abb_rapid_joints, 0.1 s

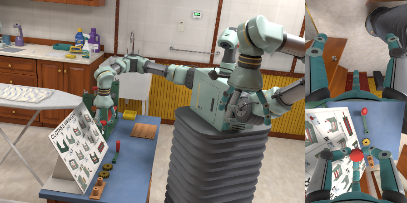R joints 95 50 -97 101 -120 105 94, 498 -277 219, 0 0 -100, -24 97 0, 32, tips 0 -23 146, 21 13 146, -21 12 146. L joints 14 130 13 108 -87 125 -112, 270 408 528, 0 0 -100, 0 -100 0, 142, tips 0 82 147, 71 -41 147, -71 -41 147. Torso joints 426. Base. Camera 809 1019 840, -38 -86 -35, -92 37 9
T_ROB_R: MoveAbsJ [95.4,49.5,-96.8,101.1,-120.1,104.9,94.5], vmax, fine, tool0;
T_ROB_R: g_MoveTo 31.9;
T_ROB_R: Set_thumb [0.0,-22.6,145.7];
T_ROB_R: Set_index [21.3,12.5,145.7];
T_ROB_R: Set_middle [-21.2,12.2,145.8];
T_ROB_L: MoveAbsJ [14.1,130.4,12.6,108.0,-86.9,125.5,-112.0], vmax, fine, tool0;
T_ROB_L: g_MoveTo 142.1;
T_ROB_L: Set_thumb [0.0,82.0,146.6];
T_ROB_L: Set_index [71.1,-41.0,146.5];
T_ROB_L: Set_middle [-71.1,-41.0,146.5];
Set_torso [426.0];
Set_base [0.0,0.0,0.0];

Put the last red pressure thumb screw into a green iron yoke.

T_ROB_R: MoveAbsJ [96.0,50.5,-97.2,101.1,-119.6,104.8,91.1], vmax, fine, tool0;
T_ROB_R: g_MoveTo 17.1;
T_ROB_R: Set_thumb [0.0,-15.6,142.7];
T_ROB_R: Set_index [11.3,6.5,141.7];
T_ROB_R: Set_middle [-11.2,6.2,141.8];
T_ROB_L: MoveAbsJ [14.0,130.4,12.6,107.9,-86.9,125.4,-112.1], vmax, fine, tool0;
Set_base [0.0,-0.1,0.0];
